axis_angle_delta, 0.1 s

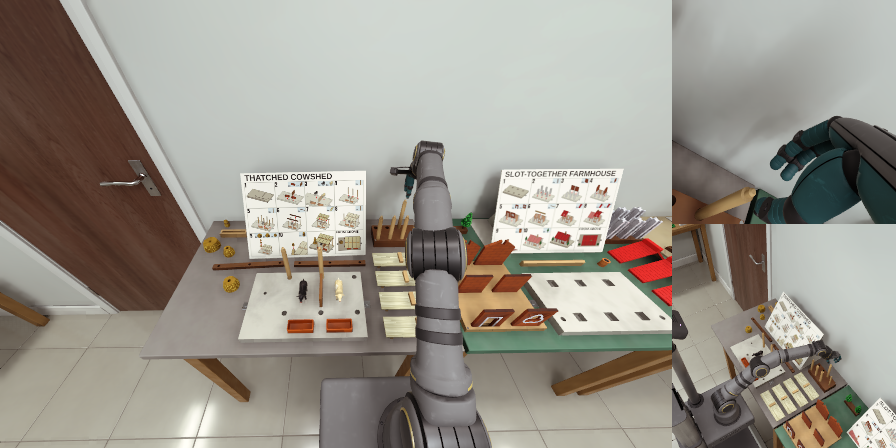R 677 -104 205, 0 0 -100, 96 -26 0, 26, tips 12 20 104, 20 59 106, 5 59 105. Base. Camera 23 157 662, 74 -2 -68, -2 -100 0

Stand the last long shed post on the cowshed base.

position: 0.1 0.0 -0.5; rotation: -0.58 -0.81 -0.05 0.1; gripper: 2.6; thumb: 0.0 0.0 0.0; index: 0.0 0.0 0.0; middle: 0.0 0.0 0.0
base: 0.0 0.0 0.0
